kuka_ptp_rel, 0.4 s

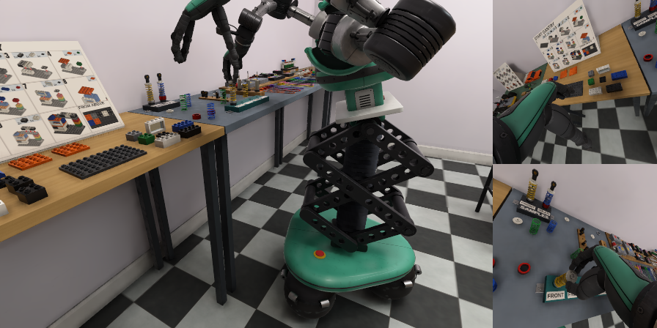R joints 134 12 -105 109 86 -99 132, 466 10 917, 3 0 -100, 77 -64 2, 23, tips 15 27 124, 23 65 125, 7 66 125, -10 41 60, -21 41 55. L joints 120 114 -68 130 92 -89 27, 362 432 1021, -1 -1 -100, -98 -19 1, 96, tips 15 12 123, 21 -106 124, 4 -106 125, -13 -107 122, -28 -104 102. Torso joints 147. Base. Camera 90 1010 1042, 28 -87 -41, -95 -30 -3

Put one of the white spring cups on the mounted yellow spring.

R: PTP_REL {A1 -0.67, A2 -0.22, A3 -0.52, A4 0.07, A5 -0.68, A6 0.40, A7 0.49}
R: GRIP(20.1)
R: SET_thumb({thumb_x -0.4, thumb_y -2.2, thumb_z 0.5})
